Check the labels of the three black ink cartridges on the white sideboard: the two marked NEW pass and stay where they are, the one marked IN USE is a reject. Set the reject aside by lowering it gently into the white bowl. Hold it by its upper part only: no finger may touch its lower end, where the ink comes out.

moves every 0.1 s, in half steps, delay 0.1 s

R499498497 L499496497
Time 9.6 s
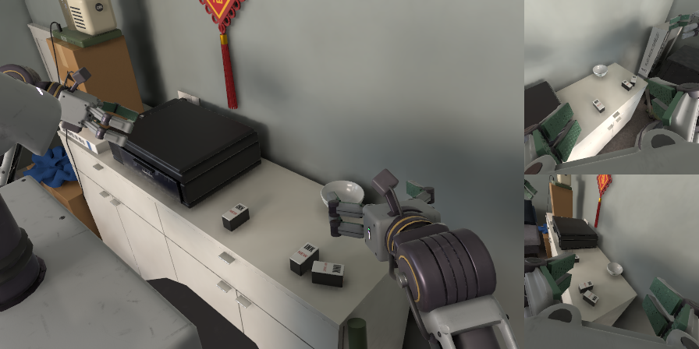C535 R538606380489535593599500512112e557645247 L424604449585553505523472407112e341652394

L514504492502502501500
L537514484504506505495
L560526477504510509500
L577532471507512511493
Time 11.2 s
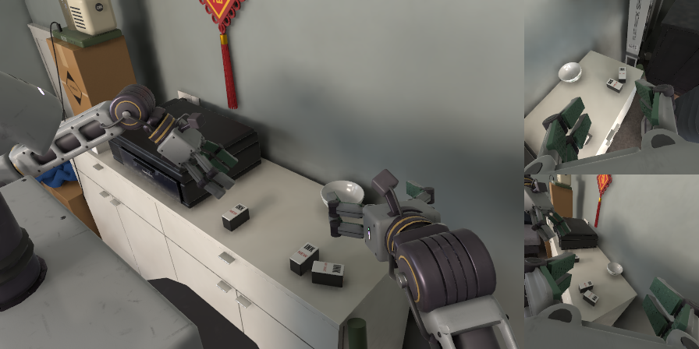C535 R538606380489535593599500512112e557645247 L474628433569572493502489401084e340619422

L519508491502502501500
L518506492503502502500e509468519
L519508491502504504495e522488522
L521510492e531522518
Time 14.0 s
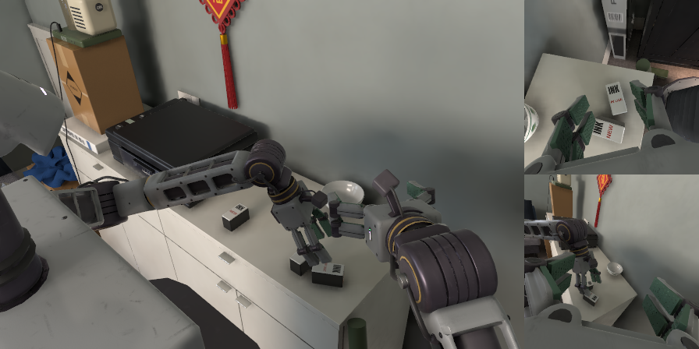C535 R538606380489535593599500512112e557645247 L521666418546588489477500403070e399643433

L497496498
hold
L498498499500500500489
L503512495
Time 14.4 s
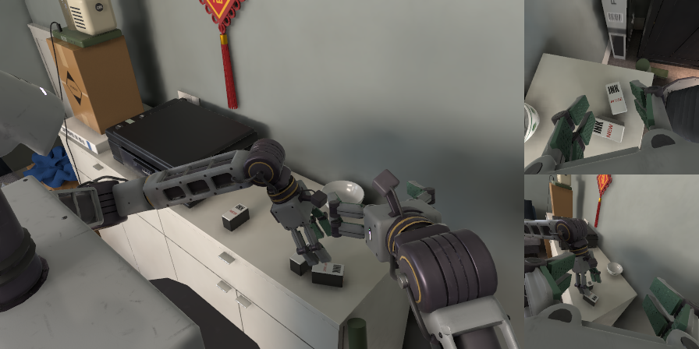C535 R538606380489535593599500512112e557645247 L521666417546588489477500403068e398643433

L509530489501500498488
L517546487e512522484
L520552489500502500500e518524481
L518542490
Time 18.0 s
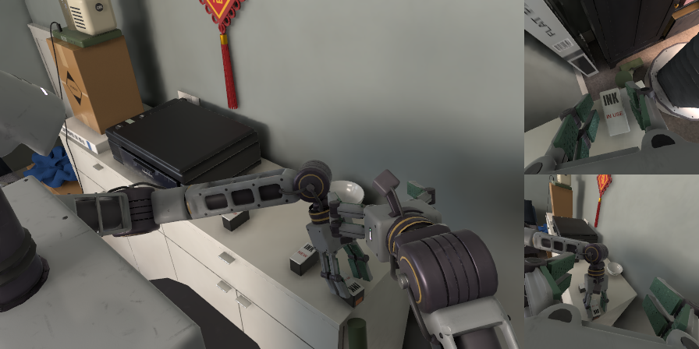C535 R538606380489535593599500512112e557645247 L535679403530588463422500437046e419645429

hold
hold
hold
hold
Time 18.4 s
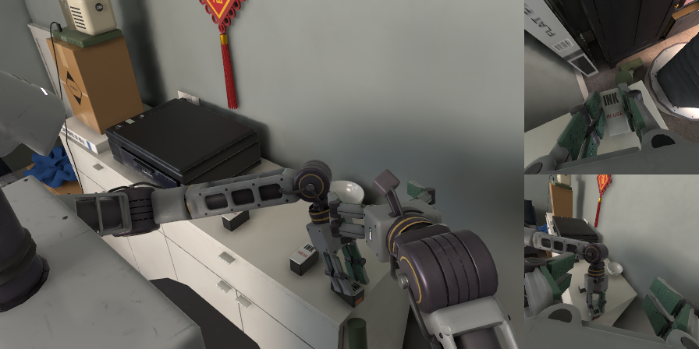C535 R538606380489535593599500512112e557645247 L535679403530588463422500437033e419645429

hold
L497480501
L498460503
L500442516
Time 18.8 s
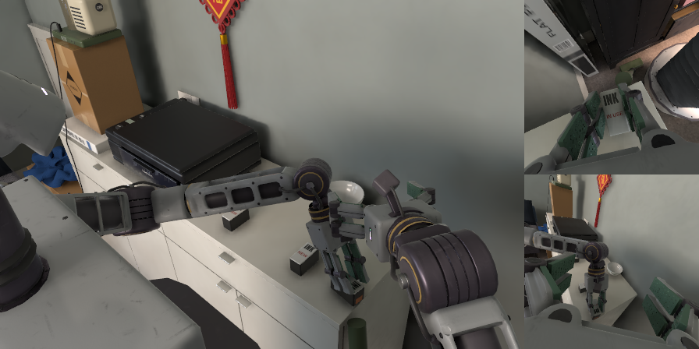C535 R538606380489535593599500512112e557645247 L535675404530588463422500437033e419644430

L501436531
L503438555498494499500
L506448573498486499500
L506458585500480500500
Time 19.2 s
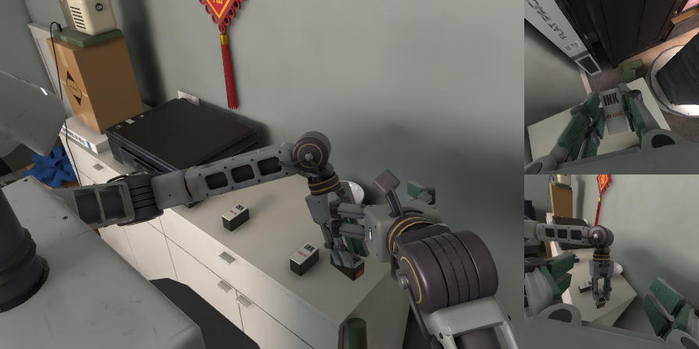C535 R538606380489535593599500512112e557645247 L536663415532587464425500434033e420638433

L508470590500476500500
L508478593500474500500
L508484593500474500500
L508488593501472498500
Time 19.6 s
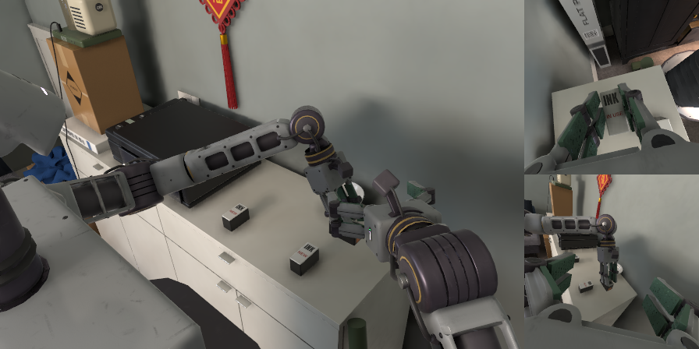C535 R538606380489535593599500512112e557645247 L538658435538588470439499421033e420633436

L508494593501472498500
L508498593503474499500e513488501
L508502593502474501500
L508506593500472500500
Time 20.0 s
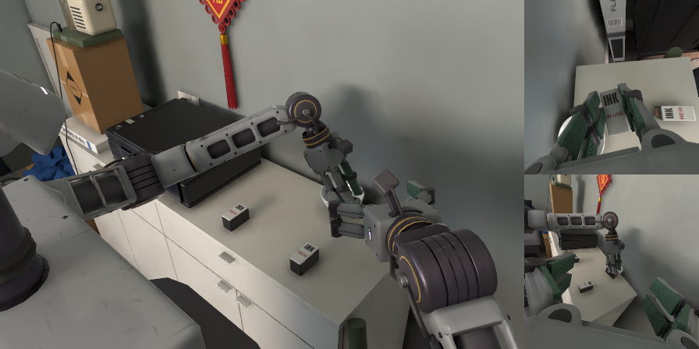C535 R538606380489535593599500512112e557645246 L540658455543588478455499411033e422630437

L508510590501472498500
L506512580503476499500
L506512566503480499500
L505510547503484499500
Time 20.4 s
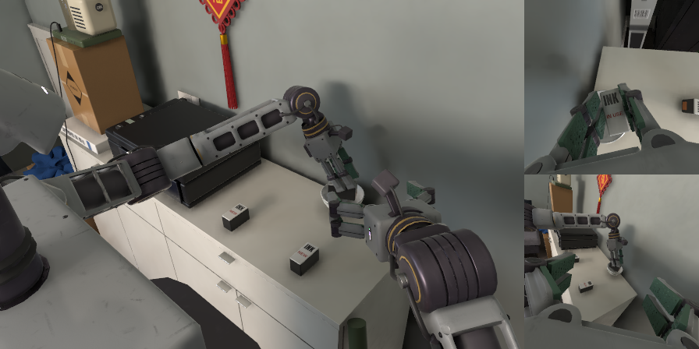C535 R538606380489535593599500512112e557645246 L542661473546588486472499404033e426626437

L502510532502490501500
L500504516500494500500
hold
hold
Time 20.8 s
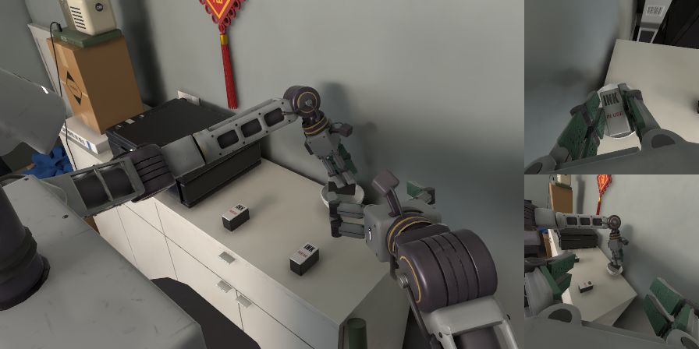C535 R538606380489535593599500512112e557645246 L542663478547588488477499403033e427626437

hold
hold
L498496499
L498498499
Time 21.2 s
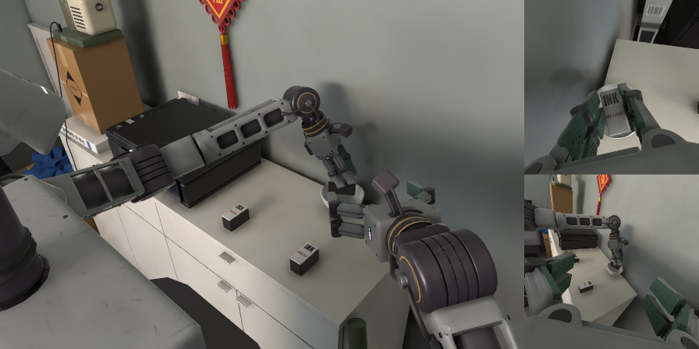C535 R538606380489535593599500512112e557645246 L542663478547588488477499403033e427626437

L498502496
L496506495
L495508497
L495508497
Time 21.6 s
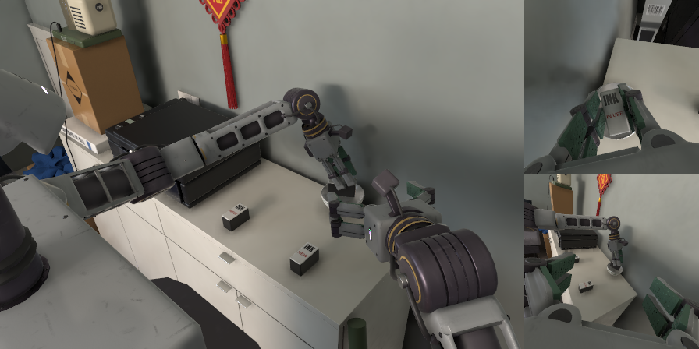C535 R538606380489535593599500512112e557645246 L542665478547588488477499403033e427627437

L496508495
L498506496
L497506498
L495508497
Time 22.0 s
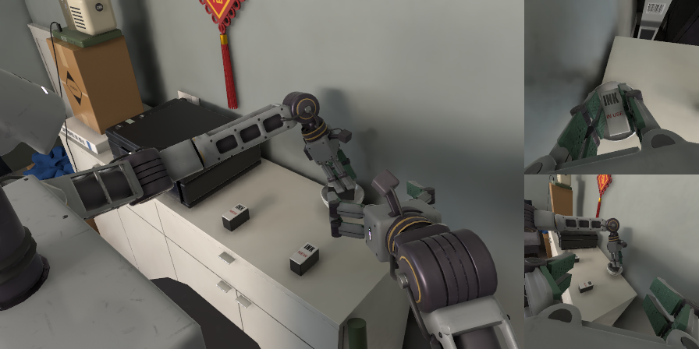C535 R538606380489535593599500512112e557645246 L542667477547588488477499403033e426628437

L497508498
L498506499
L498506499
L497508498
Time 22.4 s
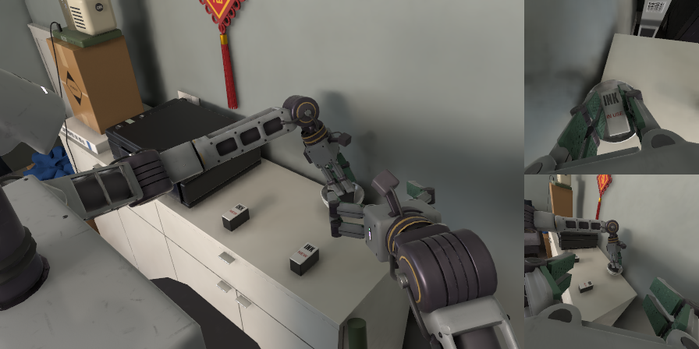C535 R538606380489535593599500512112e557645246 L542669477547588488477499403033e426628436

L498508499
L498506499
L498506499
L497506498
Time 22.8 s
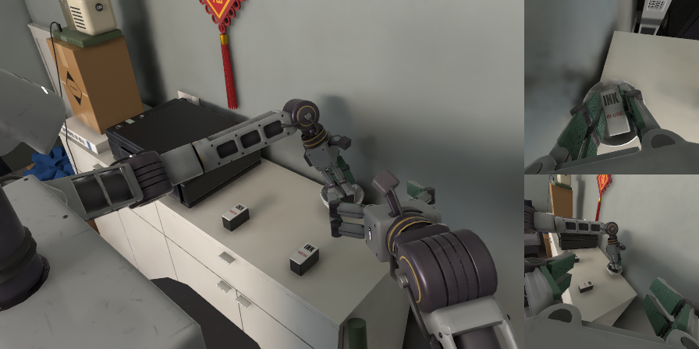C535 R538606380489535593599500512112e557645246 L542671477547587488477499403033e426629436

L497504498
L497502498
L497502498
L498496499
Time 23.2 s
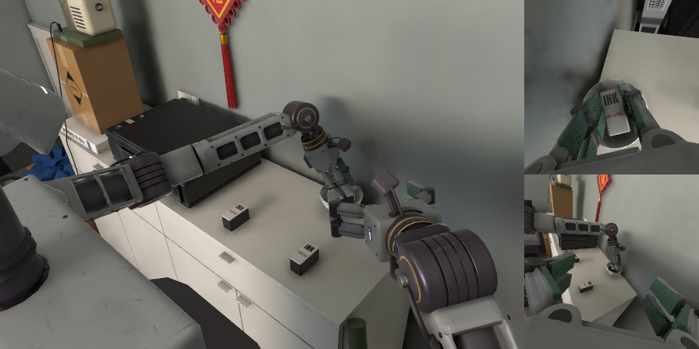C535 R538606380489535593599500512112e557645246 L542672477547587489477500403033e426629436

hold
hold
hold
hold
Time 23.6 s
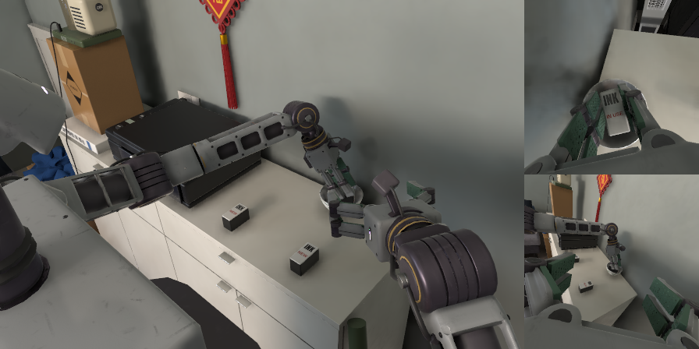C535 R538606380489535593599500512112e557645246 L542672477547588488477499403033e426629436

hold
L497496498500500500519
hold
hold
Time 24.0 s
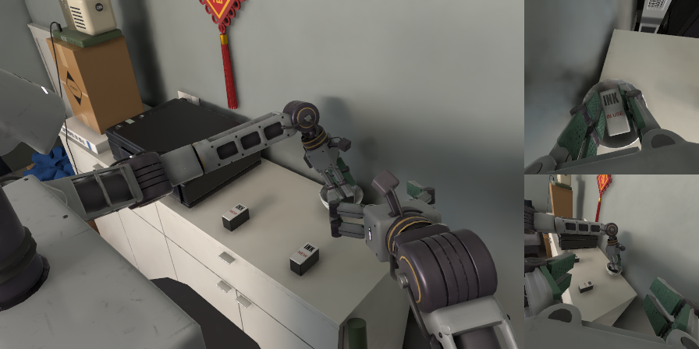C535 R538606380489535593599500512112e557645246 L542672477547588488477499403045e426629436

hold
hold
L494486499
L489468498
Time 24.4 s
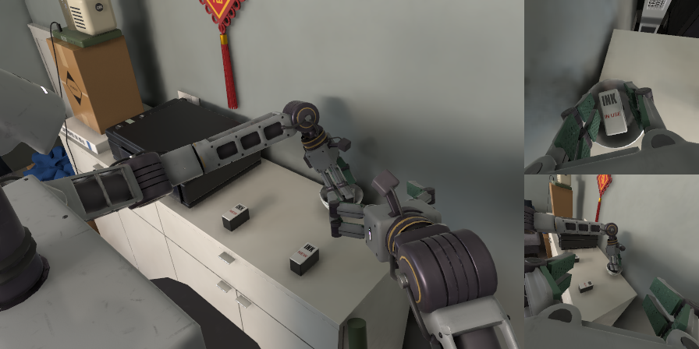C535 R538606380489535593599500512112e557645246 L541671477547588488477499403052e426629436

L479444500
L469426498501500498520
L458416492
L450418487500500500539
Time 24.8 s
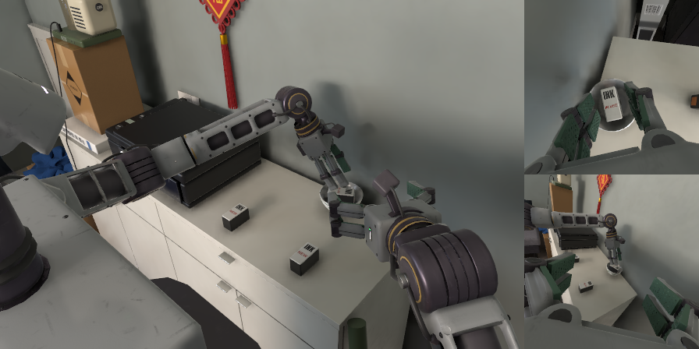C535 R538606380488535593599500512112e557645246 L535658476547587489477500403064e419626440

L443426483
L439432478499500502531
L441442477
L452454479
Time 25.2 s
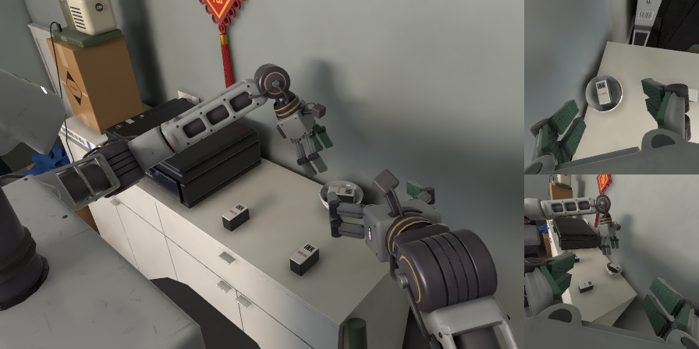C535 R538606380489535593599500512112e557645246 L523643472547588489478500403111e407624443

L467472485
L486488492
L497496498
hold
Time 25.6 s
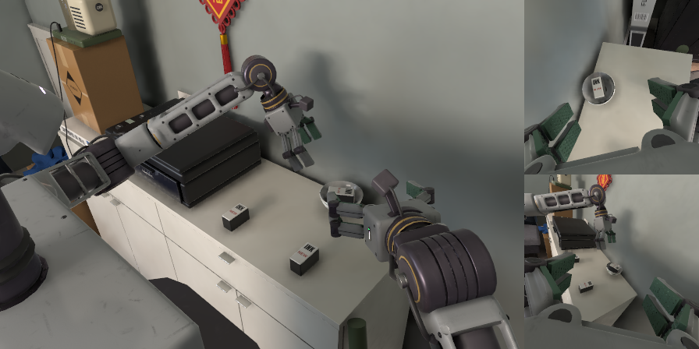C535 R538606380489535593599500512112e557645247 L519640470547588489477500403112e403623443

hold
hold
hold
hold
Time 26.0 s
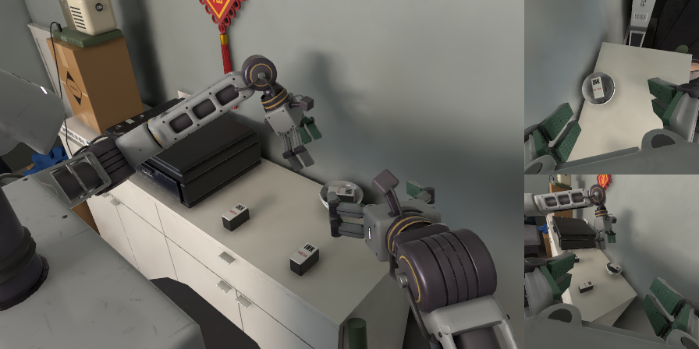C535 R538606380489535593599500512112e557645247 L519640470547588489477499403112e404623443

hold
hold
hold
hold
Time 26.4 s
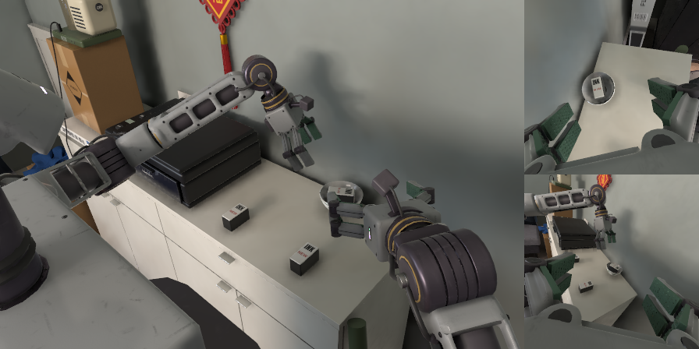C535 R538606380489535593599500512112e557645247 L519640470547588489477499403112e404623443

hold
hold
hold
hold
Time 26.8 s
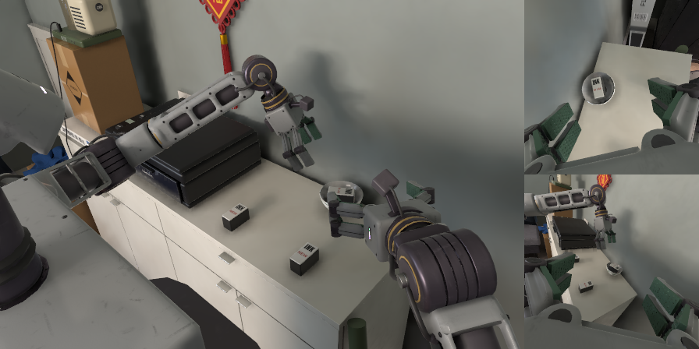C535 R538606380489535593599500512112e557645247 L519640470547588489477499403112e404623443

hold
